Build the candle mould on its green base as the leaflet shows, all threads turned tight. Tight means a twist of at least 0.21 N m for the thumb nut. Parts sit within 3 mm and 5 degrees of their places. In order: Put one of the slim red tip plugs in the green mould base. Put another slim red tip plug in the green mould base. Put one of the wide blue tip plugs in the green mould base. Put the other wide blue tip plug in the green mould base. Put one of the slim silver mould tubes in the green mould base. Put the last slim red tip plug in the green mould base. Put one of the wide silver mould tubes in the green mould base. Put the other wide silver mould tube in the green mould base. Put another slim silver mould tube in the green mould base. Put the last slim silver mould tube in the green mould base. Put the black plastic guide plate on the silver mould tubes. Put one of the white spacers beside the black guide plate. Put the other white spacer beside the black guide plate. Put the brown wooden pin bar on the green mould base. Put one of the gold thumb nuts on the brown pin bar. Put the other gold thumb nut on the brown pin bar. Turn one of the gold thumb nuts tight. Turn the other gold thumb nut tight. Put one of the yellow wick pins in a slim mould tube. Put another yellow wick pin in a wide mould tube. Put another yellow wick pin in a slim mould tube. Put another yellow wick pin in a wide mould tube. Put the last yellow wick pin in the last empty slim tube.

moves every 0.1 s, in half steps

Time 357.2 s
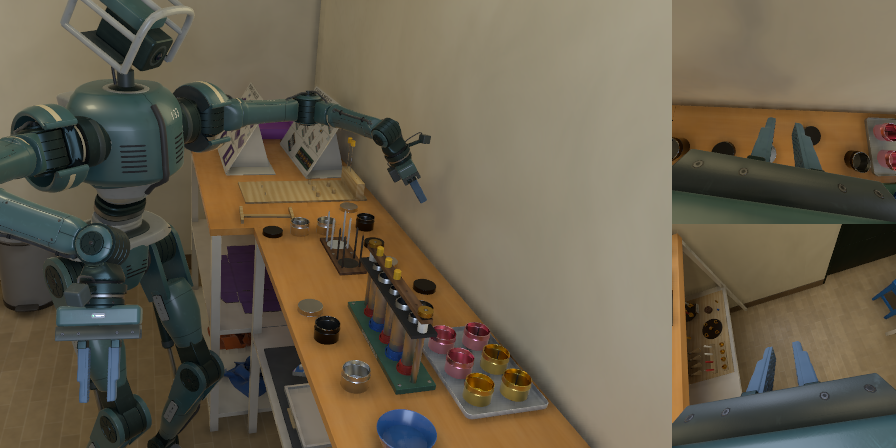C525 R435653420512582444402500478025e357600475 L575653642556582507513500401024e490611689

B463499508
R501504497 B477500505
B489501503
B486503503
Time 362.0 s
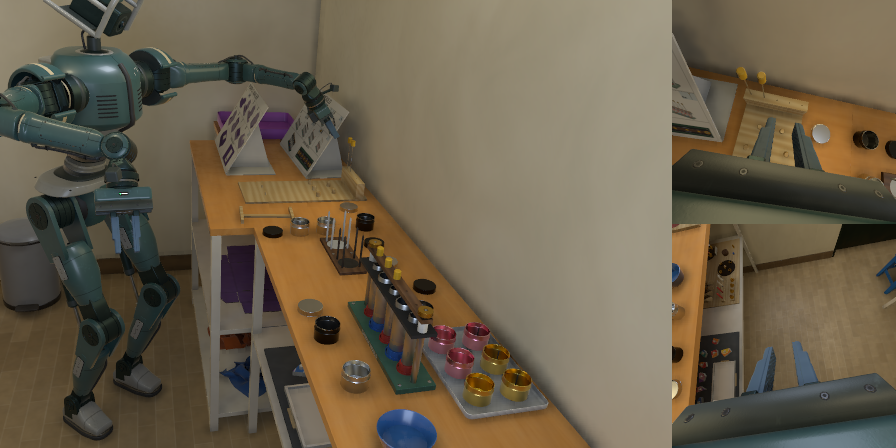C525 R412652527522582447407500462025e327600568 L518654772555582517529500404024e423611801

L554512556
L558512561
L555510560
L546508550
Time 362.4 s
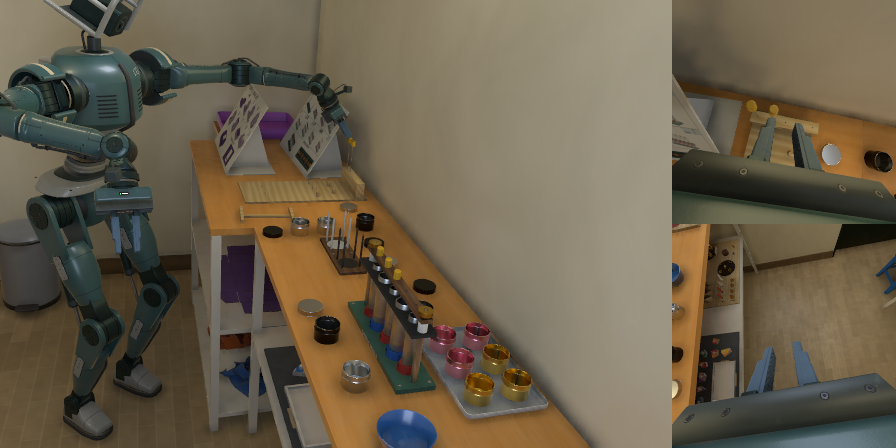C525 R412652527522582447407500462025e327600568 L530656785555582516529500404024e428612796

L535506537
L519504519
hold
hold
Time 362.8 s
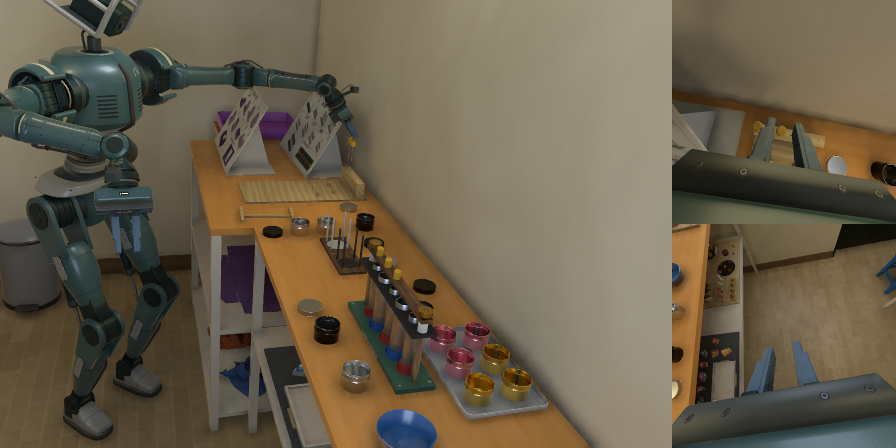C525 R412653527522582447407500462025e327600568 L535657790555582516529500404024e430613792

hold
L498514501
L498530501
L498536501
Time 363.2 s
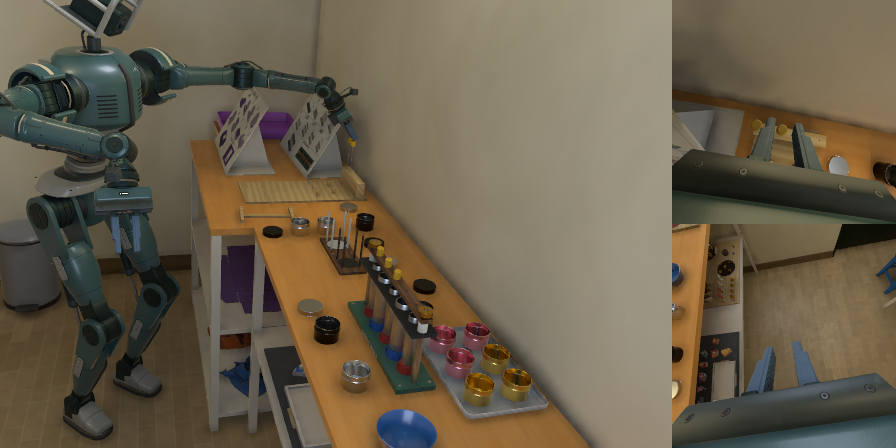C525 R412653527522582447407500462025e327600568 L534660790555582516529500404024e430614792

L500532500
L500518500
L500506500
hold
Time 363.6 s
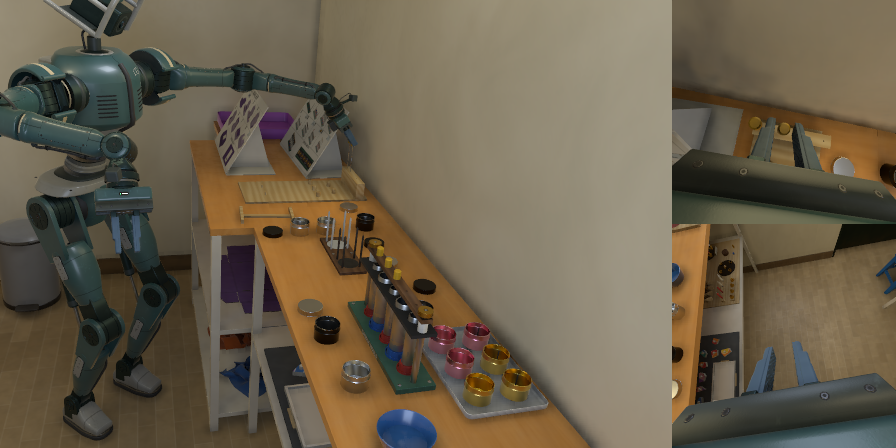C525 R412652527522582447407500462025e327600568 L534665790555582517529500404024e430616792

L500500500500500500476
hold
hold
hold
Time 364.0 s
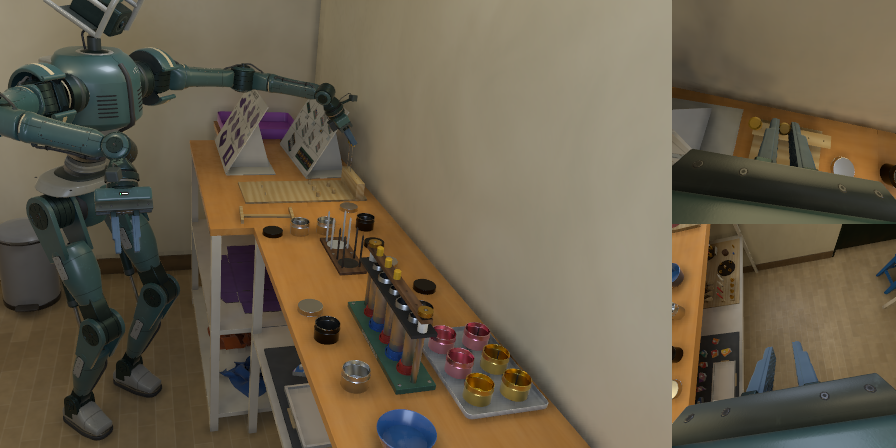C525 R412653527522582447407500462025e327600568 L534665790555582517529500404014e430616792

R498500494 L500494500
R484500470 L500470500
R469500443 L500440500
R462500430e486504496 L498412501e502464499
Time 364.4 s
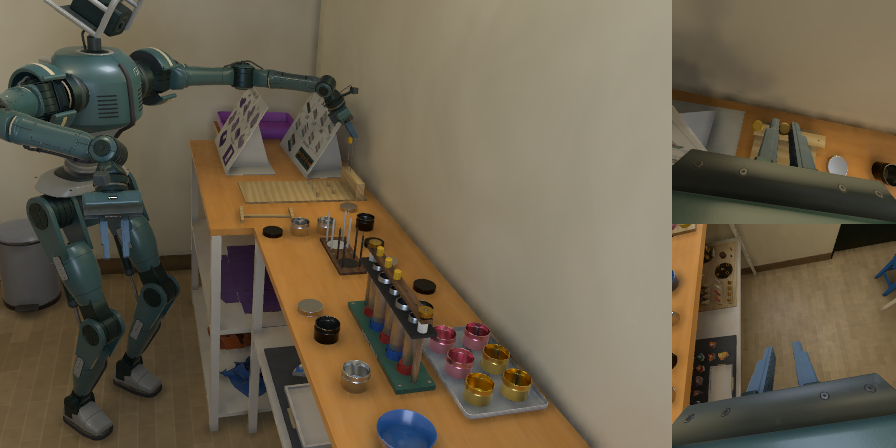C525 R408652519522582447407500462025e324601568 L534656790555582516529500404014e430614792

R466502435e489506497 L498398501
R479502461 L497392499500506500500
R494500489 L497394497503512501500
R502496499500502500500 L492392490502516499500
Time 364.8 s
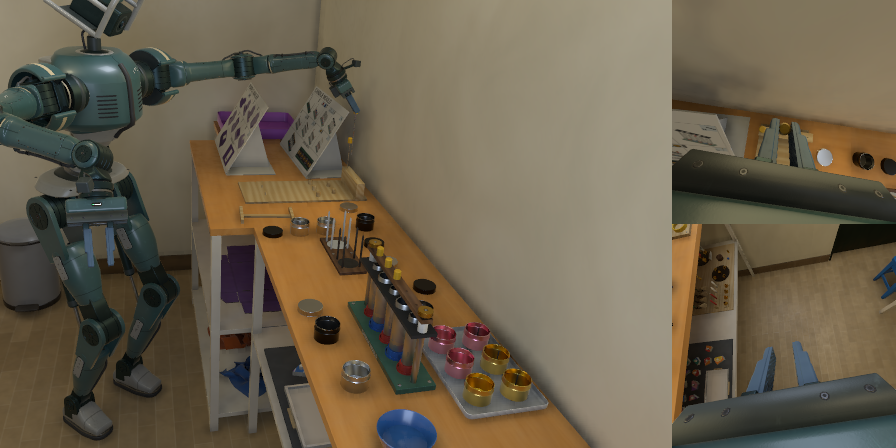C525 R405653511522582447407500462025e323602567 L534632790556582513523500403014e430605791

R500498500 L488400477500518500500
R500500500 L477420451500520500500e496466501
L468444422500520500500e494482506
L463472407500518500500e494498508
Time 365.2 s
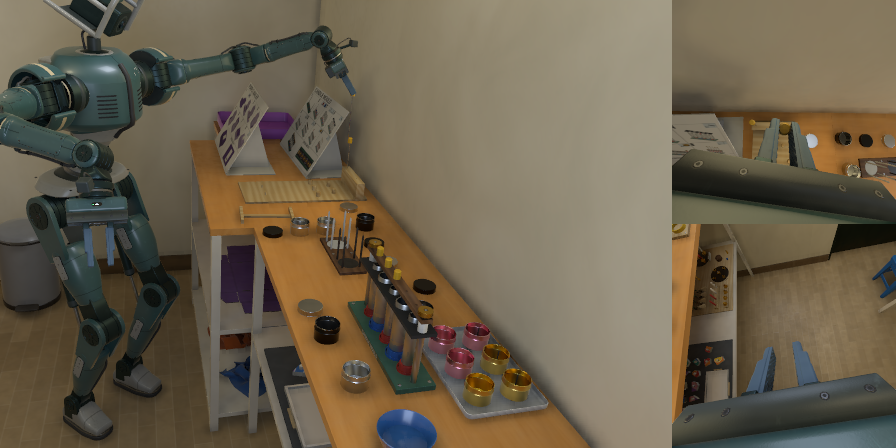C525 R404653511521582447407500463025e323602567 L528616776557582505508500400014e430599792

L463492401500518500500e494502508
L460500397498518501500e497500505
L459502395499516503500
L460500397501516502500
